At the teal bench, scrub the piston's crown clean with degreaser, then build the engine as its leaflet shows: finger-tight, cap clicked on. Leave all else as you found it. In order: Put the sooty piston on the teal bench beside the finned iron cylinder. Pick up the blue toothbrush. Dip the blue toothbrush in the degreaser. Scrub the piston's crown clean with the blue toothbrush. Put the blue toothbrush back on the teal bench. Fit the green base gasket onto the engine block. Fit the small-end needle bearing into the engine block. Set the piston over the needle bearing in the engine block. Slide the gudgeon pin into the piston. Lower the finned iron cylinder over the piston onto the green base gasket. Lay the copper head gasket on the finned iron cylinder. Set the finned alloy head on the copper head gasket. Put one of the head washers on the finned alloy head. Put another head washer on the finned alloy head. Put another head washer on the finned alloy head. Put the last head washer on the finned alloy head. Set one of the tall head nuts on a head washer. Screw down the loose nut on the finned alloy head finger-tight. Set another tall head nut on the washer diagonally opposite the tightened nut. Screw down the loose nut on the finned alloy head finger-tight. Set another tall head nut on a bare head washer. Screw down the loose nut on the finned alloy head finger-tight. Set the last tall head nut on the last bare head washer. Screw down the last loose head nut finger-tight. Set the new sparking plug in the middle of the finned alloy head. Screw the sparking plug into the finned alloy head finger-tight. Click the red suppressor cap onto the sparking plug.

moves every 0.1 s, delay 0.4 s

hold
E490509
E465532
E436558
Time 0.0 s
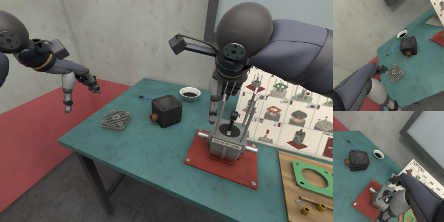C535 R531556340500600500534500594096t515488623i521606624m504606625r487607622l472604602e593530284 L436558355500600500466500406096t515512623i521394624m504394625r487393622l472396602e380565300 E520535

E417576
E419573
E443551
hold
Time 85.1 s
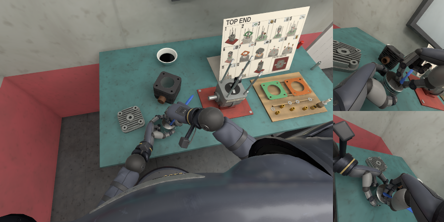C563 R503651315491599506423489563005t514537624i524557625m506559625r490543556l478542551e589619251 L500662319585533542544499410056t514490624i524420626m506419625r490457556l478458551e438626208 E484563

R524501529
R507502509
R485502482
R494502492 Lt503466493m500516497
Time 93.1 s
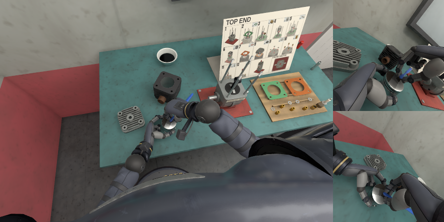C563 R503651319496600503423495563005t514537624i523557625m506558625r490543556l478542551e587620257 L500662319585533542544500410056t514490624i524419626m506419625r490457556l478458551e438626208 E484563

R505502511
R498503503498500498500
R482502482498500498500
R489502490t505519492i499491496m499490495
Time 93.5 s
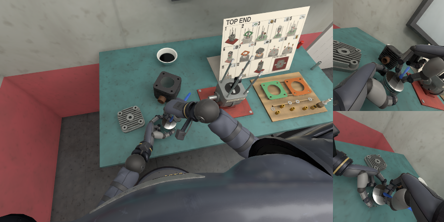C563 R502650319497600502423496563005t513538624i523557625m507559625r490543556l478542551e586621258 L500662319585533542544500410056t515490624i524419626m506419625r490457556l478458551e438626208 E484563

R505503511499500498500
R498503503498500498500
R483502483498500498500
R493502493
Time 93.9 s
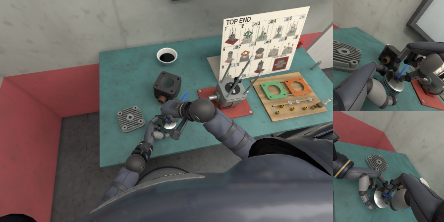C563 R500650318500600500423500563005t513538624i523557625m507559625r490543556l478542551e582622260 L500662319585533542544500410056t515490624i524420626m506419625r490457556l478458551e438626208 E484563

R512502514
R504502504t504519493m499492497
R486502482
R495502492
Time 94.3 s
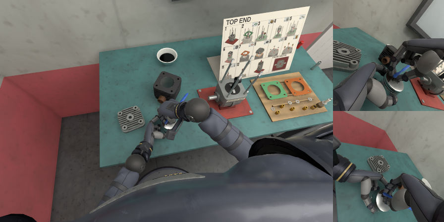C563 R498651317502600498423503563005t514537624i524557625m507559625r490543556l478542551e579624261 L500662319585533542544500410056t515490624i524420626m506419625r490457556l478458551e438626208 E484563

R513501516
R504502506
R486502483
R495502492
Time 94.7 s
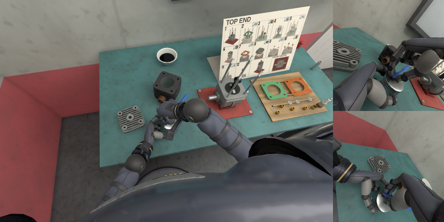C563 R497651317503600498423504563005t514538624i524558625m507559625r490543556l478542551e579624261 L500662319585533542544500410056t515490624i524420626m506419625r490457556l478458551e438626208 E484563

R513501515
R505502506
R487502483
R495502492
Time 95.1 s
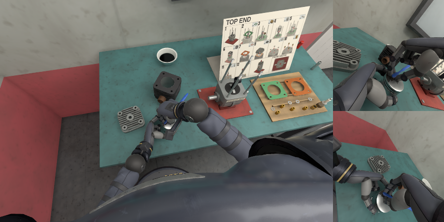C563 R497651317503600498423504563005t514538624i524558625m507559625r490543556l478542551e578624261 L500662319585533542544500410056t515490624i524420626m506419625r490457556l478458551e438626208 E484563

R513501516e509496507
R505502506e501499500
R486502483
R494502491 Lt502466493
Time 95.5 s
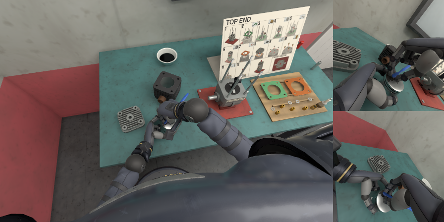C563 R497651317503600498423504563005t515538624i524558625m507559625r490543556l478542551e579624261 L500662319585533542544500410056t515490624i524420626m506419625r490457556l478458551e438626208 E484563

R512501515
R505502507499500499500
R488502488
R496502497498500499500m499491496
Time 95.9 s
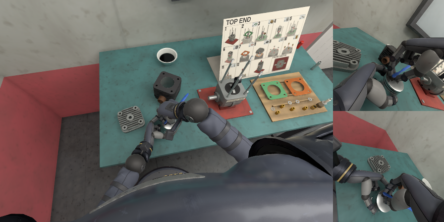C563 R497651317503600498423504563005t515538624i524558625m507559625r490543556l478542551e578624261 L500662319585533542544500410056t515490624i524420626m506419625r490457556l478458551e438626208 E484563

R512502518
R504502509499500498500
R485502484
R482501479499500499500
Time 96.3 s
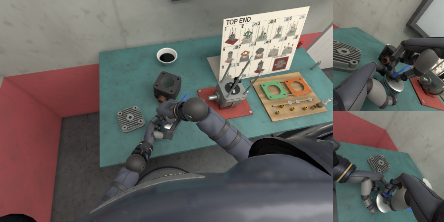C563 R497651317503600497423505563005t515538624i524558625m507559625r490543556l478542551e578624262 L500662319585533542544500410056t515490624i524420626m506419625r490457556l478458551e438626208 E484563

R491501488
hold
hold
R513502518499500500500
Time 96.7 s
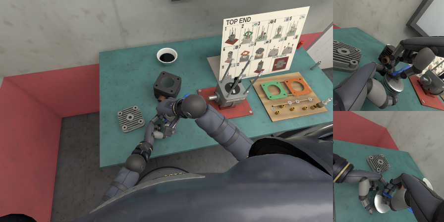C563 R497651319505600496423507563005t515538624i524558625m507559625r490543556l478542551e577624264 L500662319585533542544500410056t514490624i524420626m506419625r490457556l478458551e438626208 E484563

R521502530499500499500
R507503512499500498500
R487503487
R496503495499500499500
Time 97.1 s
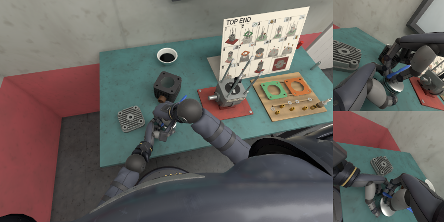C563 R495651316506600495423508563006t515538624i524558625m507558625r490543556l478542551e576625263 L501662319585533542544500410056t514490624i524420626m506419625r490457556l478458551e438626208 E484563

R513503515
R505503505
R486502482
R495502492499500500500
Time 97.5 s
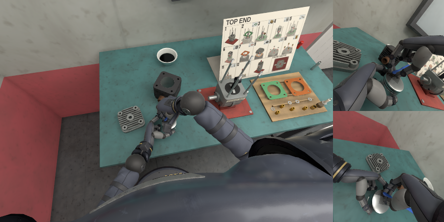C563 R497651321507600494423509563005t515537624i524558625m507558625r490543556l478542551e576624267 L501662319585533542544500410056t514490624i524420626m506419625r490457556l478458551e438626208 E484563

R513503515
R505503505
R486502482
R495502492
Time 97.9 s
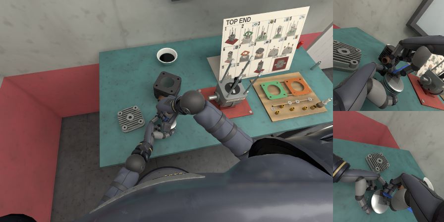C563 R497651321508600494423510563005t515538624i524558625m507559625r490543556l478542551e576624267 L500662319585533542544500410056t514490624i524420626m506419625r490457556l478458551e438626208 E484563

R514503516
R505503506
R486502482
R495502492e495502493
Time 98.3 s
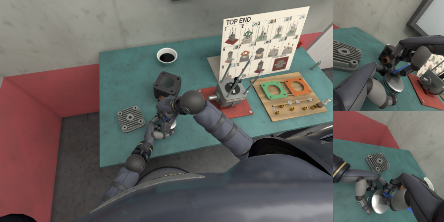C563 R497651321508599493423510563005t515538624i524558625m507559625r490543556l478542551e576624267 L500662319585533542544500410056t514490624i524420626m506419625r490457556l478458551e438626208 E484563

R514503515
R505503505
R486502482
R495502492
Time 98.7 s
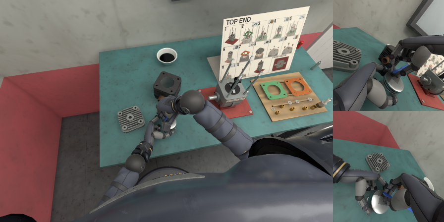C563 R497651321508599493423510563005t515538624i524558625m507559625r490543556l478542551e576624267 L500662319585533542544500410056t514490624i524420626m506419625r490457556l478458551e438626208 E484563

R514503515
R505503506
R486502482
R495502492
